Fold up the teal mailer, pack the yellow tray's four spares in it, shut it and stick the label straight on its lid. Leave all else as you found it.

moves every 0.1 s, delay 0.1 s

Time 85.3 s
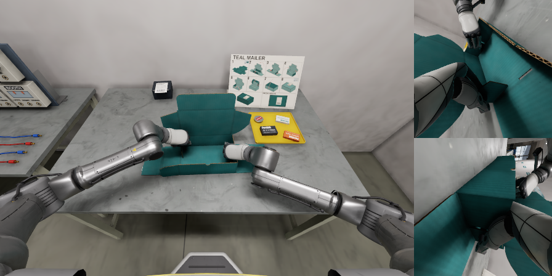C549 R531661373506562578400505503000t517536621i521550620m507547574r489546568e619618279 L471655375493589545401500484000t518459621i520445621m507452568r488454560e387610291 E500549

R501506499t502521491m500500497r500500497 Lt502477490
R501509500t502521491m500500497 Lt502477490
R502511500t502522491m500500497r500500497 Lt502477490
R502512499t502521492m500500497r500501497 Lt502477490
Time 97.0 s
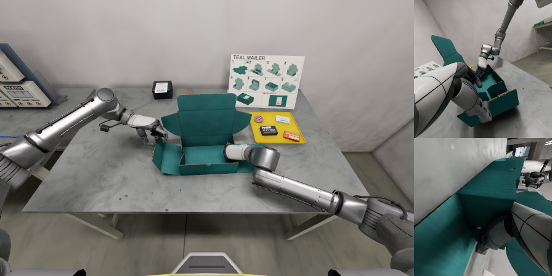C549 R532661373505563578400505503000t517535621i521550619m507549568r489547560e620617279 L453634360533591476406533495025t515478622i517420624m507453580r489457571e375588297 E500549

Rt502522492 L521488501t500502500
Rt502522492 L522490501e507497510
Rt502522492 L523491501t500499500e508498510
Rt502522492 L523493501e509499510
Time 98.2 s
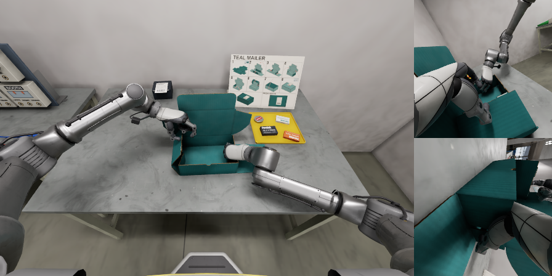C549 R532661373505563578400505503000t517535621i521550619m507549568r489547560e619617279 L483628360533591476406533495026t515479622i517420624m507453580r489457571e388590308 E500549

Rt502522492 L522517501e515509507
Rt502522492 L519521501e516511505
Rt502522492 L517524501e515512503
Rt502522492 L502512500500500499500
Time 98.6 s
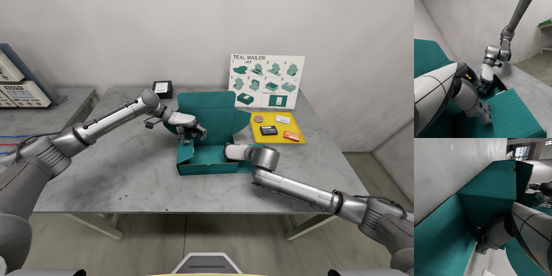C549 R532661372505563578400505503000t517535621i521550619m507549568r489547560e619617279 L492636361533591476406533495026t515479622i517420624m507453580r489457571e394594311 E500549

Rt502522492 L479489499501500498500
Rt502522492 L458477498503498496500t500501500
Rt502522492 L448480496505497493500
Rt502522492 L444487495506497491500
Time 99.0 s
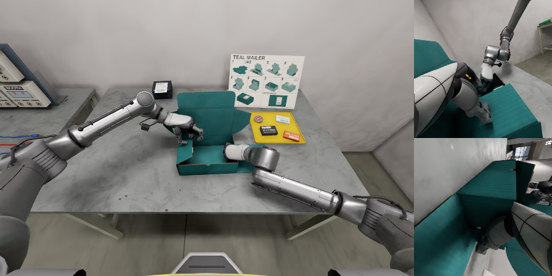C549 R531661372505563578400505503000t517535621i521550619m507549568r489547560e619617279 L481632360537590479407537494026t515478622i517420624m507453580r489457571e383592303 E500549

Rt502522492 L443492496507497489500t500501500e467502463
Rt502522492 L443497497508497489500e472504463
Rt502522492 L444503497508496490500e477506463
Rt502522492 L444508496507496491500e482508465
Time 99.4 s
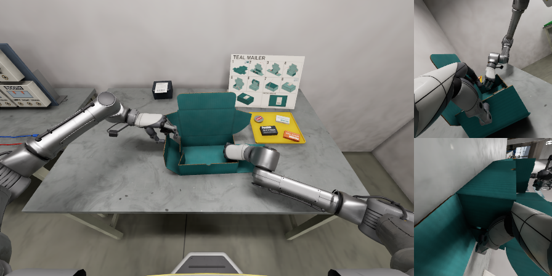C549 R532661373505563578400505503000t517535621i521550619m507549568r489547560e620617279 L458628359551585492414551495027t515479622i517420624m507453580r489457571e370593287 E500549

Rt502522492 L444511496507496491500e486509467
Rt502522492 L456509497506497493500
Rt502522492 L478504498503498497500
Rt502522492 L496501500
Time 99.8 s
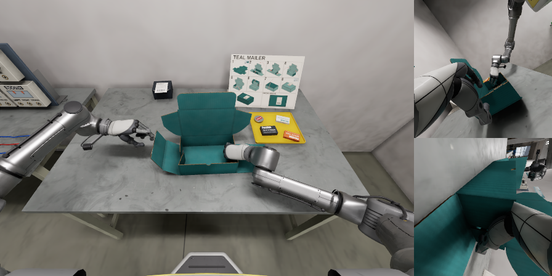C549 R532661373505563578400505503000t517535621i521550619m507549568r489547560e620617279 L439632358561579504421561496027t515479622i517420624m507453580r489457571e366596276 E500549

Rt502522492
Rt502522492
Rt502522492
Rt502522492
Rt502522492 L502499500
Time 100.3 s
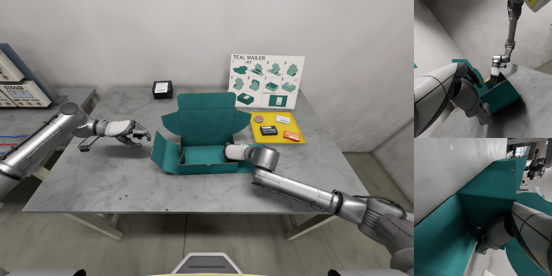C549 R532661373506563578400505503000t517535621i521550619m507549568r489547560e620617279 L438632358561579504421561495027t515479622i517420624m507453580r489457571e366596276 E500549

Rt502522492
Rt502522492
Rt502522492
Rt502522492
Rt502522492 Li500499500
Rt502522492 Lt499502503i500496504m500500505r500500501
Rt502522492 Lt497510509i502486510m499497522r499502514
Rt502522492 Lt495521512i503475511m498474545r498489541
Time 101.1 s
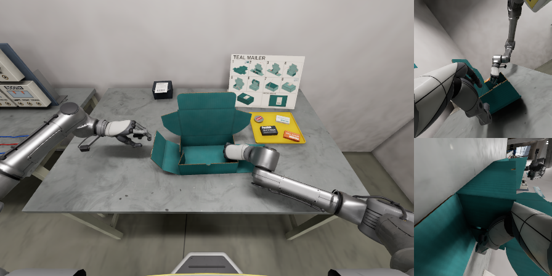C549 R532661373506563578400505503000t517535621i521550619m507549568r489547560e620617279 L438632358561579504421561495030t514481624i516417626m507453583r489457572e366596277 E500549

Rt502522492 Lt495525508i507475507m499450547r497459557
Rt502522492 Lt497520502i506487502m501440531r499433543
Rt502522492 Li505495500m502459510r501442518
Rt502522492 Li502498500m501480501r502473502
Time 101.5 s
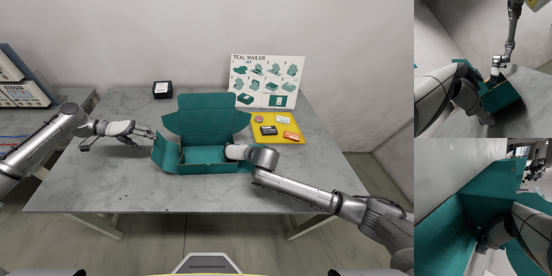C549 R532661373506563578400505503000t517535621i521550619m507549568r489547560e620617279 L439632358561579504421561495097t509508634i523390635m506399636r487407633e366596277 E500549

Rt502522492 Lm500494499r501489499
Rt502522492 L500501500t500499500i501500500m500501499r500500499
Rt502522492 L497504503500500499500t501495501i500504500m500506500r500504499
Rt502522492 L493508506t501492500i500507500m500510500r500509499
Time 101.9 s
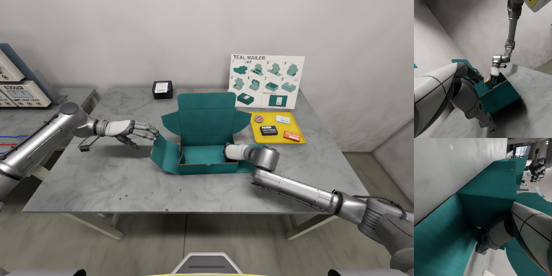C549 R532661373506563578400505503000t517535621i521550619m507549568r489547560e620617279 L438632358561579504421561496103t509509633i525390636m506389635r488390632e367596277 E500549

Rt502522492 L491510508500501499500t502490500i500508499m500511500r500510500
R502511500t502522492 L491511508500501499500t502490500m500511500r500511500
Rt502522492 L492511508t502490500i500505499m500510500r500506500
Rt502522492 L491511509500500499500t501495500i500505500m500505500r500505500
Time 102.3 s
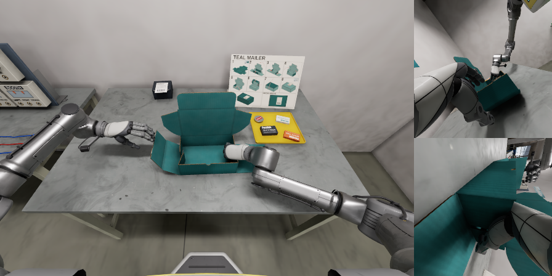C549 R532661373506563578400505503000t517535621i521550619m507549568r489547560e620617279 L434636361563578503422563496079t511496634i525400635m506403635r488404631e370599280 E500549

Rt502522492 L491511509t501495500i500506500m500504500r500503500
Rt502522492 L493512508i500506500r500503500
Rt502522492 L495513507500500500500t500497500i500502500m500501500
Rt502522492 L498514506500501499500t500490500i500505501m500504500
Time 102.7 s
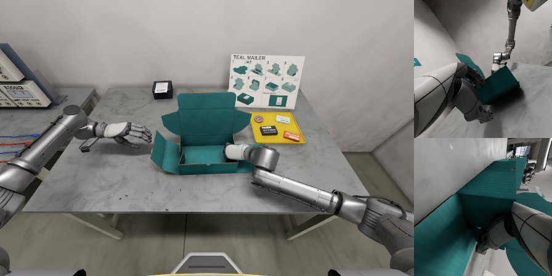C549 R532661373506563578400505503000t517535621i521550619m507549568r489547560e620617279 L430641365564577503423564496067t512490634i525407635m506408635r489407631e373601283 E500549

Rt502522492 L503514505t500499500i500501500m500501500
Rt502522492 L508513504t500502500i500501500
Rt502522492 L511513501m500498500
Rt502522492 L513511500e505503503
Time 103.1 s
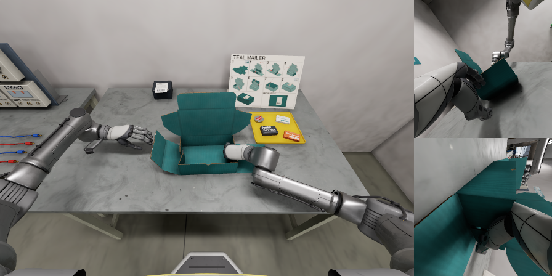C549 R532661373506563578400505503000t517535621i521550619m507549568r489547560e620617279 L432647367565576502424565497063t512489634i525409635m506409635r489408631e377604286 E500549

Rt502522492 L518502500
Rt502522492 L523492502
Rt502522492 L526486501
Rt502522492 L526484501
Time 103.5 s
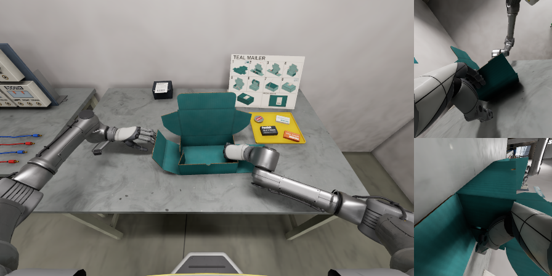C549 R532661373506563578400505503000t517535621i521550619m507549568r489547560e620617279 L440647367564576502424564497065t512490634i525409635m506408635r489408631e378604286 E500549

Rt502522492 L526485501
Rt502522492 L528488501
Rt502522492 L529491501e504500505
Rt502522492 L529493501
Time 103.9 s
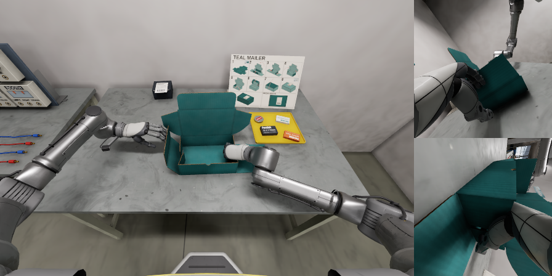C549 R532661373506563578400505503000t517535621i521550619m507549568r489547560e619617279 L451642367564577502423564497065t512490634i525409635m506408635r489408631e379605287 E500549

Rt502522492 L529494502
Rt502522492 L530497501500499501500
Rt502522492 L531500501500500502500
Rt502522492 L530503501500500504500
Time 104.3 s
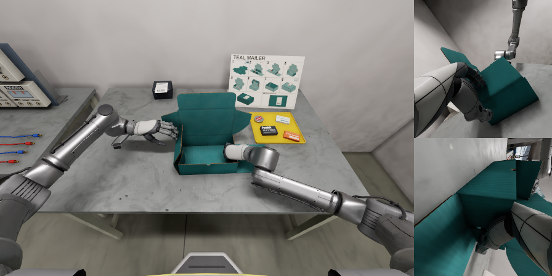C549 R532661373506563578400505503000t517535621i521550619m507549568r489547560e619617279 L463640368563577502423563497065t512490634i525409635m506408635r489408631e382606290 E500549

Rt502522492 L527506501503499508500i500498500e504496509
Rt502522492 L522509501507499512500i500499500e499491508
Rt502522492 L514509500509499514500
Rt502522492 L509507499510499515500t500498500i500502500m500501501r500502500
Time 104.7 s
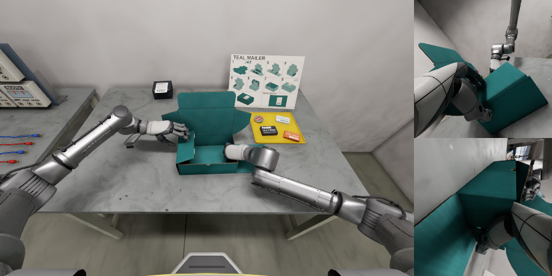C549 R532661373506563578400505503000t517535621i521550619m507549568r489547560e619617279 L473643369553585508415553500065t512490634i525408635m506409635r489408631e383603294 E500549

R502508500t502522492 L506509499511498514500t501495500i500505500m500505500r500505500
R502504499t502522492 L506511499513498513500m500505500r500505500
R502501499t502521492 L505513498514497513500t501495500i500505500m500505500r500505500
R501498500t502521492 L505512496514496512500t501496500i500501500m500505500r500505500
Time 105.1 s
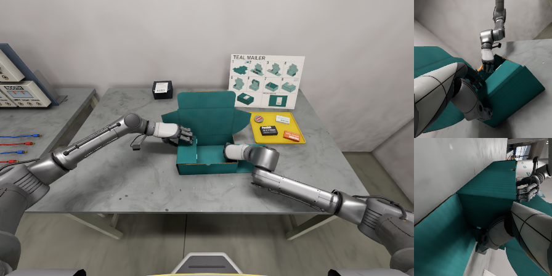C549 R532661372506563577400505503000t517536621i521550620m507549568r489547560e620617278 L474647369535591524406535505057t513486634i525411635m506413635r489412631e380600293 E500549

R501498500t502521492 L503511494514496512500t501496500i500499500m500505500r500505500
Rt502521492 L501510494515496512500t501496500m500505500r500505500
Rt502521492 L501509494515495511500m501500500r500505500
Rt502521492i503486490 L501509494514494511500t501497500m500499500r500505500
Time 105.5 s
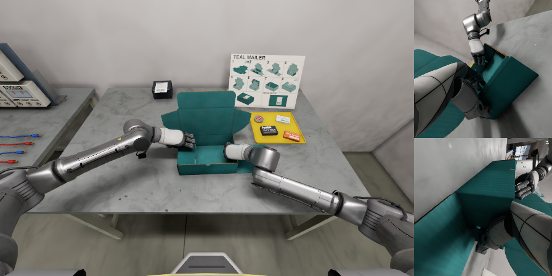C549 R532660372506562578400505504000t517536621i521550620m507549568r489547560e619617277 L474652367517588544402517504050t513481634i525410635m506418635r489418631e379605287 E500549

Rt502521492 L500508494513494511500t501497500r500505500
Rt502521492 L498506495512493511500t501496500r500505500
Rt502521492 L498505496511493510500r500505500
Rt502521492 L498505497510494508500t500497500r500505500
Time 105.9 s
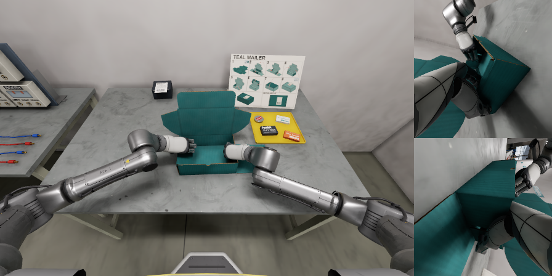C549 R532660372506562578400505504000t517536621i521550620m507549569r489547560e619618277 L474654366500580559400502497048t514477634i525410635m506417635r489425631e384616279 E500549

Rt502521491 L497505497508495506500t500497500r500505500
R500500499t502521491 L495506498506497504500r500505500
Rt502521491 L494505499504498502500t500497500r500505500
Rt502521492 L493504499503499501500t500497500r500505500
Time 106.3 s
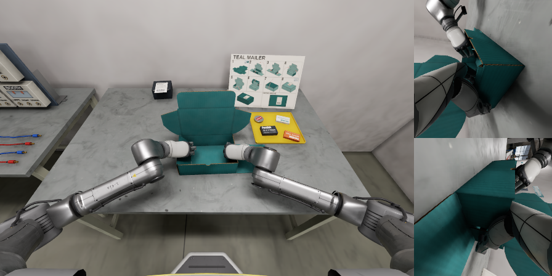C549 R532661372506562578400505504000t517536621i521550620m507549569r489547560e619618278 L472656366491573567400496492045t514474634i525409635m506417635r489430631e387622274 E500549

Rt502521492 L494503499r500501500
Rt502521491 L495503500t500497500r500501499
Rt502521491 L496502500
Rt502521491 L496502500t500497500
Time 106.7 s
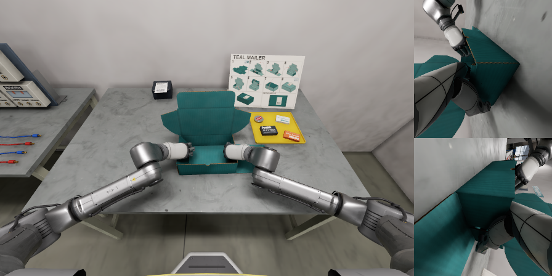C549 R531660372506562578400505504000t517536621i521550620m507549569r489547560e619618278 L471656366491572569400496491041t515471634i525410635m506417635r488428632e386622272 E500549

Rt502521491 Lr500502499
Rt502521491 Lt500498500
Rt502521491 Lt500498500r500502499
Rt502521491 Lt500498500r501501500
Rt502521491
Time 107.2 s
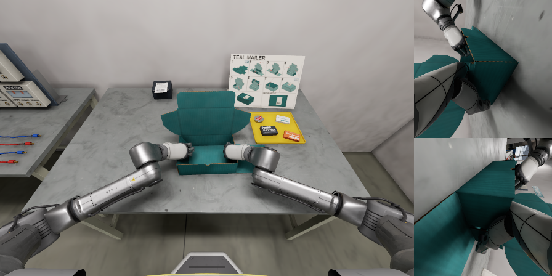C549 R531660372506562578400505504000t517536621i521550620m507549569r489547560e619618278 L470656366491572569400496491038t516467634i525410635m506417635r488427632e386622272 E500549

Rt502521491 Lt500498500
Rt502521491
Rt502521491
Rt502521491i503485489 Lt500498500
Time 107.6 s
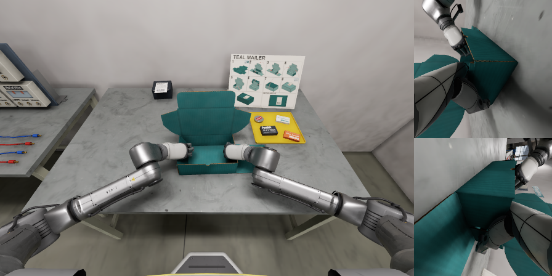C549 R531660372506562578400505504000t517536621i521550620m507549569r489547560e619618278 L470657366491572569401495491035t516465634i525410635m506417635r489426632e386622272 E500549

Rt502521491
Rt502521492
Rt502521492 Lt500498500
Rt502521491
Rt502521491
Rt502521491 Lt500498500
Rt502521492
Rt502521492
Rt502521492 Lt500498500
Rt502521491
Rt502521491
Rt502521491 Lt500498500
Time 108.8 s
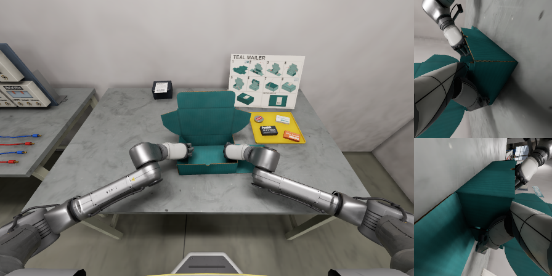C549 R531660372506562578400505504000t517536621i521550620m507549569r489547560e619618278 L470657366491572569401495491030t517460634i525410635m506417635r489426632e386622272 E500549

Rt502521492
Rt502521492 Lt500497499i500503500m500502500r500493499
Rt502521492 Lt501485494i499511500m500506499
Rt502521491 Lt503473487i499518498m500510498
Rt502521491 Lt503471485i499520497m500511497
Rt502521491 Lt503472486m500511497r500504499
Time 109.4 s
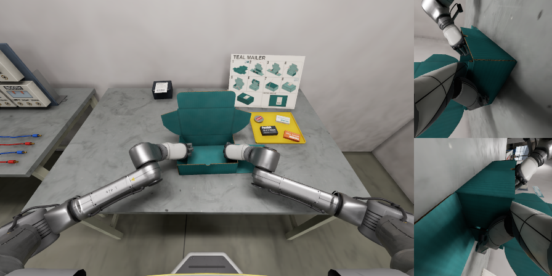C549 R532660372506562578400505504000t517536621i521550620m507549568r489547560e619618277 L470657366490572569401495491021t518455632i525415635m507419635r489419631e386622272 E500549

Rt502521492 Lt502474487i498517497
Rt502521492 Lt502475488
Rt502521492 Lt502475488m499511497r500503500
Rt502521491 Lt502475488
Rt502521491 Lt502475488i499516497r500501501
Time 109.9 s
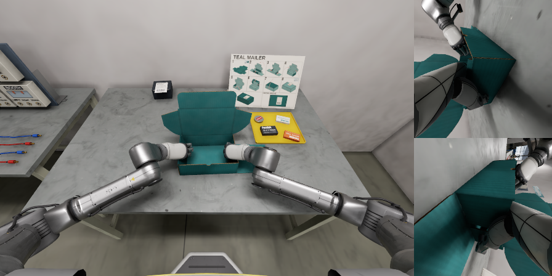C549 R532660372506562578400505504000t517536621i521550620m507549568r489547560e619618277 L470657366490572568401495491019t518453632i525417635m507420635r489424630e386622272 E500549

Rt502521491 Lt502475488r500497501
Rt502521492 Lt501475488
Rt502521492 Lt501476488r500497500
Rt502521492 Lt501476488r500501500
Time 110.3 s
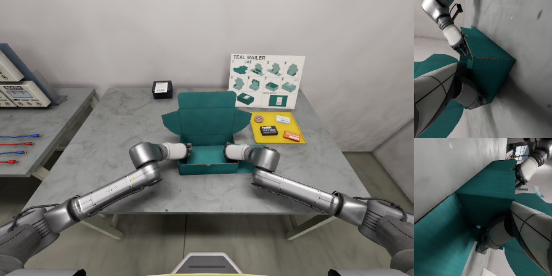C549 R532660372506562578400505504000t517536621i521550620m507549568r489547560e619618277 L470657366490572569401495491018t518453632i525417635m506421635r489422631e386622272 E500549

Rt502521491 L501502499t501476488r500503499
Rt502521491 L500504499t501476488
Rt502521491 L500506499t501476488r500499500
Rt502521492 L499508499t501475488i499516497m500511497r500501500
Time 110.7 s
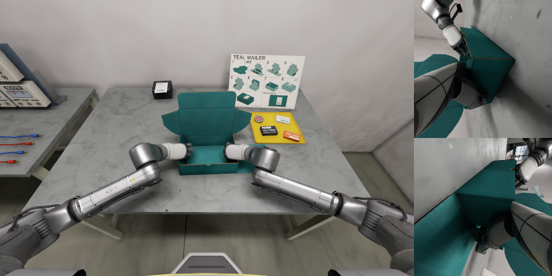C549 R532661372506562578400505504000t517536621i521550620m507549568r489547560e619618278 L470657366491572569400496491017t518453632i525418635m506422635r489424630e386622272 E500549

Rt502521492 Lt501476488r500502500
Rt502521492 L500506499t501476488r500504500
Rt502521491 Lt500476488
Rt502521491 Lt500476488r500499500
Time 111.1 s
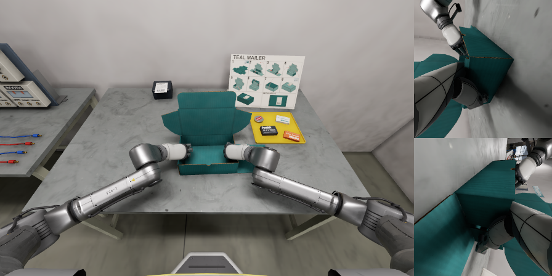C549 R532661372506562578400505504000t517536621i521550620m507550568r489547560e619618278 L469658366491572569400496491013t518452632i525421635m506424634r489426631e386622272 E500549

Rt502521492 Lt500476488r500497500
Rt502521492 Lt500476488r500498500
Rt502521492 Lt500476489r500502500
Rt502521492 Lt500477489r500504499
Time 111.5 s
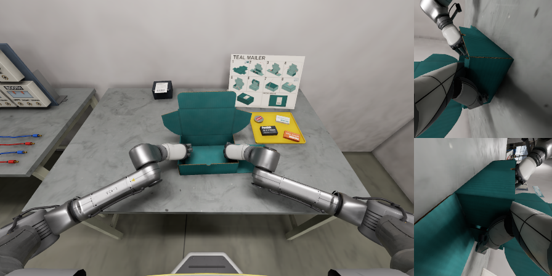C549 R532661372506562578400505504000t517536621i521550620m507550568r489547560e619618278 L469658366491572569400496491013t518452632i525421635m506424634r489424631e386622272 E500549

Rt502521492 Lt499477489
Rt502521492 L500507499t499477489r500499500
Rt502521491 L499508498t499477489
Rt502521492 Lt499476489i499512497m500509498r500503500
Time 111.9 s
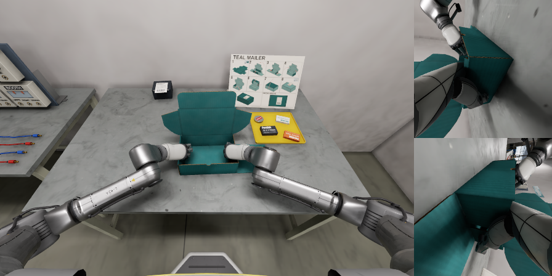C549 R532661372506562578400505504000t517536621i521550620m507550568r489547560e619618278 L469658366491572569400496491011t519451632i525422635m506424634r489425631e386622272 E500549

Rt502521492 Lt499477489i499512497r500503500
Rt502521492 Lt499477489m500509497r500503500
Rt502521492 Lt499477488m500509497r500501500
Rt502521492 Lt498477488
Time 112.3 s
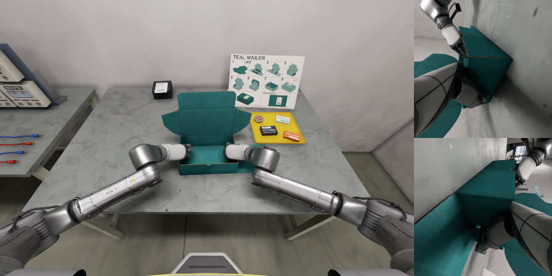C549 R532661372506562578400505504000t517536621i521550620m507550568r489547560e619618278 L469659366491572569401496491011t519451632i525423634m506425634r489426631e386622272 E500549

Rt502521492 Lt498477489
Rt502521492 Lt498477489
Rt502521492 Lt498477489
Rt501516494i502489492 Lt497481491i499510498m500508498
R500499499t501506498i501496497 L499508498501501500500t496485494i499507499m500506499
R500498499t500499500i500501500m500500501 L499509498t495489496i500505499m500505499r500500499
R499498499m500501500 L499510498502501500500t501486494i499504499m500503499r500499500
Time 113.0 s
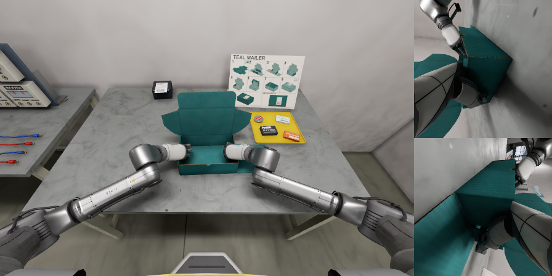C549 R532660372506562578400505504000t517535622i522550620m507549569r489547560e619618278 L469659366491571570400496492011t518452632i524423635m506425634r489426631e386622271 E500549

Rt500499500i499501501m500500499 L498511498t501487494i500503499
Ri500501501m500500499 L498513498t501487495m500502500r500500501
Rt500498500i500503501 L498516498502501500500t501489496i500502500r500501500
Rt499493500i499509501m500500502r500499503 L498519498t501489496
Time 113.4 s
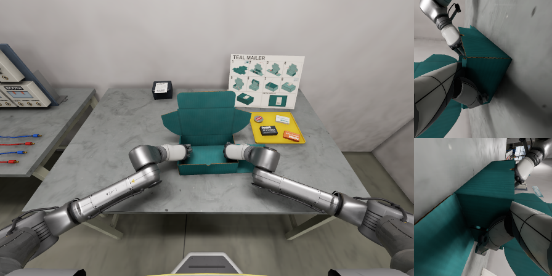C549 R532660372506562578400505504001t517533622i521551621m507550568r489547560e619618278 L469659366492571570400497491012t518452633i524423634m506425634r489425631e386622271 E500549

Rt498488500i497516502m500498507r500497506 L497521499t501489496i500501500r500499500
Rt498484500i497519502m500499507r500497507 L497520499t501489496m500501500r500499500
Rt498489501i497515501m500500506r500498507 Lt501489496
Rt499495501m500500502 Lt501489496i500499500
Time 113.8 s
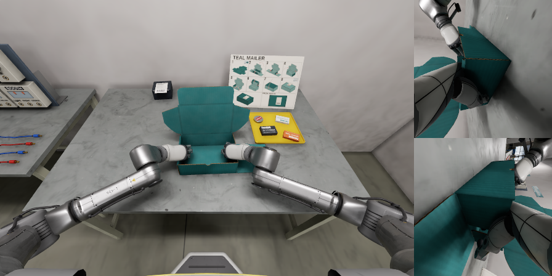C549 R531660373506562578400505504023t515519622i518570623m507548575r489544567e619618279 L469660366491573568400497491012t518454633i524425634m506426634r489425631e386622273 E500549

Rt500500501i499504500m500499504r500500503 Lt501489496r500501500
Rt501502499m500498504 Lt501489496
Rt501503499 Lt501489496
Rt501503499r500500501 Lt501489496r500499500
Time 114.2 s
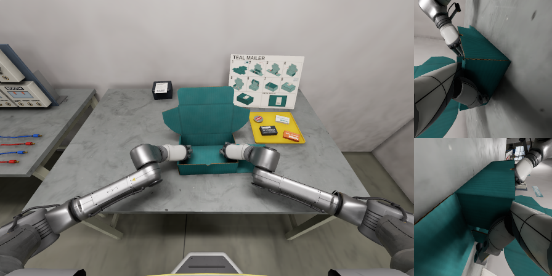C549 R531660373506562578400505504026t514519622i517576623m507547580r489543571e619618279 L469661366491574567400496491013t518454633i524424634m506426634r489426631e386622273 E500549

Rt500503500 Lt501489496
Rt500503500 Lt501489496
Lt501489496r500501500
Lt501486494i500502499
L496514500t503475488i499508498m500504498r500503500
L496511500t503470485i499511498m500506498r500501500
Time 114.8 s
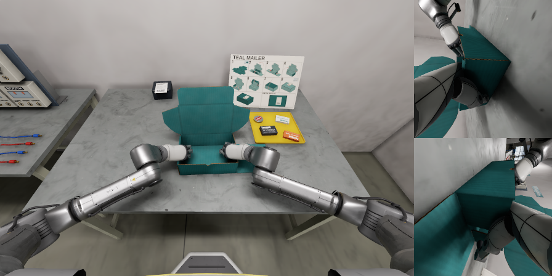C549 R531660373506562578400505504023t515522622i517576623m507547580r489543571e619618279 L469660366491574567400496491010t518453633i524426634m506427634r489426631e386622273 E500549

L497509500t504469484i499511498m500507498r500504499
L498507500t503470485m500506499
L498504500t503470485i500508498r500504499
L498503500t503471484
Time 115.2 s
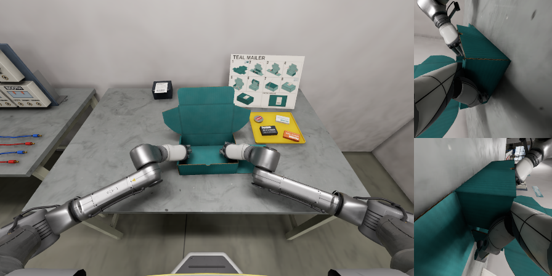C549 R531660372506562578400505504023t515522622i517576623m507547580r489543571e619618278 L469660366490573567401495490004t519450633i524430634m506430634r489429630e386622272 E500549

Rt500501500 L498503500t503471484m500506498
Lt503471484r500502500
Lt503471484
Lt503471484r500501500
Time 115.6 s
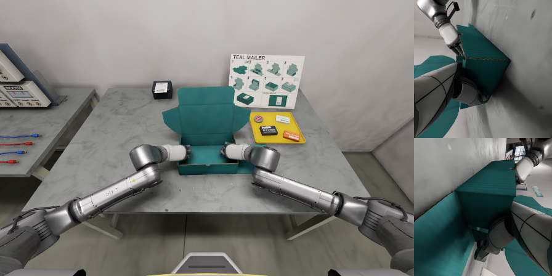C549 R531660372506562578400505504022t515523622i517576623m507547580r489543571e619618278 L469660366490572568401495490004t519450633i525430634m507429634r489429631e386622272 E500549

Lt503471484r499500500
Lt503471484
Lt503471484r500501500
Lt503471484
Lt503471484
Lt503471484
Rt500500501 Lt503471484
Lt504471484
Lt503474486i499507498m500505498
Rt500499500 L498506500t503477489i499505499m500504499r500500499
L498509500t502480491i499503499m500503499
L498511500t502482492i499502499
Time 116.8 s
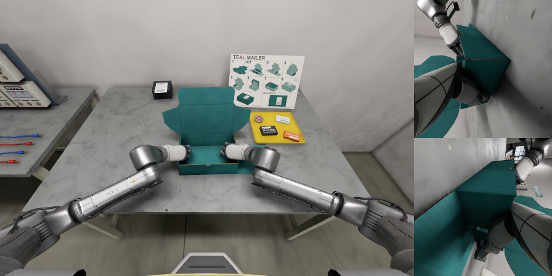C549 R531660372506562578400505504023t515522623i517576623m507547580r489543571e619618278 L469660366490572568401495490005t518450633i524430634m507429634r489428630e386622272 E500549

L498513500t501483492i500501499m499502499r500501500
L498516500t501484493i500500499
L498518500t501485493i500499500
Rt500501499 L497518500t501485494m500501500
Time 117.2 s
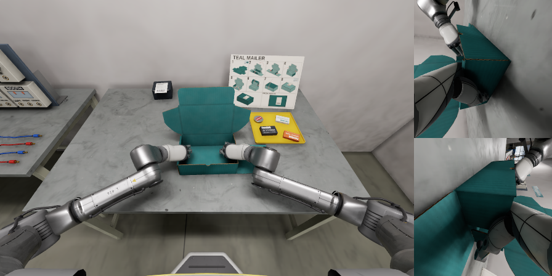C549 R531660373506562578400505504023t515522623i517576623m507547580r489543571e619618279 L469661366490573567401496490006t518452633i524429633m506430634r489429630e386622273 E500549

Lt501485494
Lt501485494
Lt501485494
Lt501485494
Lt501485494
Lt501485494
Lt501485494
